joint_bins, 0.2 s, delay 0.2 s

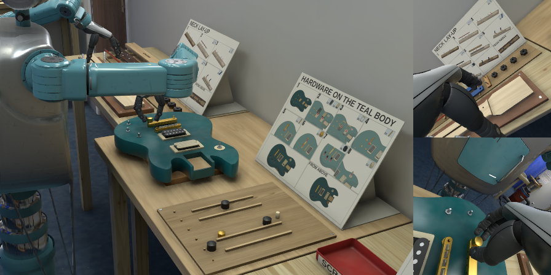R joints 95 22 -93 83 125 -84 -89, 421 -50 947, 0 0 -100, -84 54 0, 22, tips 15 28 124, 24 65 126, 6 65 125. L joints 51 77 -25 137 68 -87 51, 420 318 1049, 0 0 -100, -100 0 0, 96, tips 15 12 123, 21 -106 124, 4 -106 125. Torso joints 287. Base. Camera -294 -1509 1612, 49 77 -41, 85 -53 1

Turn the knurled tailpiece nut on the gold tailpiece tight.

133 121 122 124 129 120 111 58 128 128 128 128 128 128 128 128 128 129 127 128 128 129 126 128 255 128 128 128 128 128 128 128 128 128 127 128 128 128
